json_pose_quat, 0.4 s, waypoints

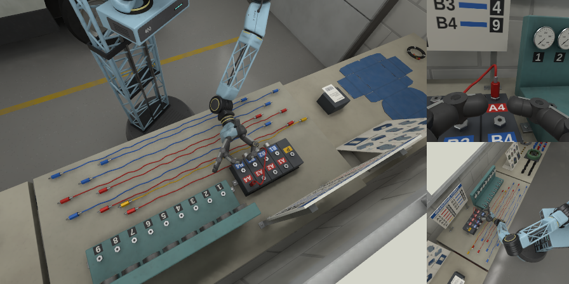R 780 -236 125, 80 -60 -7, -60 -80 -1, 22, tips 0 -24 158, 30 124 157, 0 21 160, -30 125 157. Base. Camera 796 -588 907, -19 40 -89, 84 54 6
{"arm": {"position": [0.780, -0.236, 0.125], "rotation": [0.212, 0.693, -0.236, 0.647], "gripper": 0.022, "thumb": [0.000, -0.024, 0.158], "index": [0.030, 0.124, 0.157], "middle": [0.000, 0.021, 0.160], "ring": [-0.030, 0.125, 0.157]}, "base": [0.000, 0.000, 0.000]}

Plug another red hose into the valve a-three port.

{"arm": {"position": [0.739, -0.191, 0.143], "rotation": [0.151, 0.701, -0.424, 0.553], "index": [0.030, 0.124, 0.158]}}
